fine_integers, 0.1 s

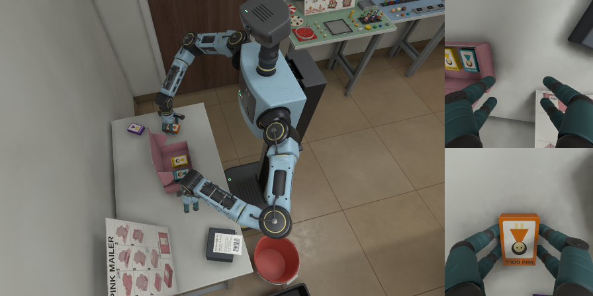R 441 -255 816, 0 0 -100, 47 88 0, 47, tips 19 -31 131, 19 32 131, -19 32 131, -19 -31 131. L 422 242 971, 15 -14 -98, 0 99 -15, 69, tips 19 43 131, 19 -43 131, -19 -43 131, -19 42 131. Base. Camera 375 667 2016, -12 -51 -85, -97 25 -1
44111,-25503,81612,7548,30489,-25,4666,1865,-3080,13086,1857,3206,13135,-1857,3176,13120,-1857,-3123,13127,42230,24205,97068,-160,29856,-2192,6906,1879,4256,13080,1857,-4271,13088,-1857,-4269,13120,-1857,4237,13086,0,0,0

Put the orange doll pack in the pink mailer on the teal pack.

44060,-25430,82618,7546,30498,-24,3192,1865,-2355,12958,1857,2038,12936,-1857,2071,12927,-1857,-2033,12940,42243,24188,97063,-160,29857,-2204,6923,1877,4240,13074,1857,-4305,13087,-1857,-4305,13119,-1857,4271,13085,22,-4,0
